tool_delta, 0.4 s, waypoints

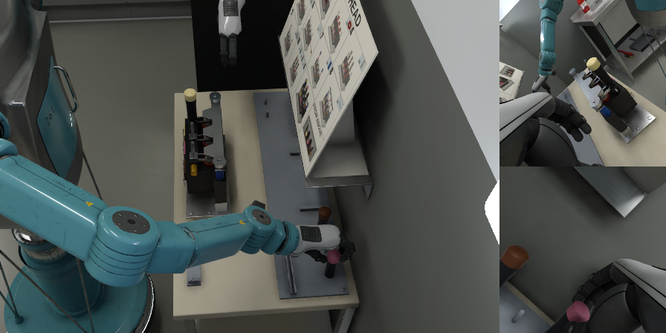R 188 993 585, 38 93 3, 92 -38 7, 22, tips 16 29 124, 24 67 125, 6 66 125. L -38 857 1073, 0 100 0, -9 0 100, 42, tips 15 -18 124, 24 -75 126, 7 -75 125. Base. Camera 1075, 1 77 64, 100 -2 0

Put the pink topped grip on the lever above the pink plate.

R500505489500500500484t502519493i499490497m500489496 L500500500500500500501t500500500i500500500m500500500 B500500500
